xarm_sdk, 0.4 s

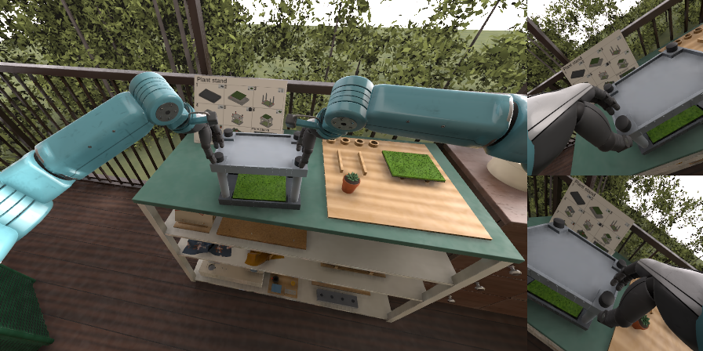R 570 -105 225, 2 18 -98, 99 -13 0, 54, tips 15 12 124, 24 81 125, 7 81 125. L 590 133 223, -1 -19 -98, -100 3 0, 55, tips 15 -12 125, 24 -82 126, 7 -82 126. Base. Head 0 44. Camera 140 0 558, 72 0 -69, 0 -100 0
right.set_servo_cartesian([569.8, -104.7, 224.5, -179.8, -10.6, 82.3])
right.set_gripper_position(476)
right.move_thumb(15.3, 12.4, 124.3)
right.move_index(23.8, 81.3, 125.2)
right.move_middle(6.9, 81.1, 124.9)
left.set_servo_cartesian([589.9, 132.9, 223.2, 179.8, -10.8, -91.5])
left.set_gripper_position(484)
left.move_thumb(14.6, -12.3, 124.5)
left.move_index(23.8, -82.0, 126.0)
left.move_middle(6.9, -81.9, 125.6)
base.move(0.0, 0.0, 0.0)
head.move(0.0, 43.6)

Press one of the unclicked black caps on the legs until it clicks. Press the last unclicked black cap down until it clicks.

right.set_servo_cartesian([543.1, -98.2, 225.0, -180.2, -0.2, 82.4])
right.set_gripper_position(494)
right.move_thumb(15.4, 11.4, 124.3)
right.move_index(23.8, 82.6, 125.2)
right.move_middle(5.9, 82.1, 124.9)
left.set_servo_cartesian([562.8, 132.2, 224.7, 179.6, -0.5, -91.5])
left.set_gripper_position(500)
left.move_thumb(14.7, -11.3, 124.5)
left.move_index(23.8, -82.9, 126.0)
left.move_middle(6.8, -82.9, 125.5)
base.move(0.2, -0.2, 0.0)
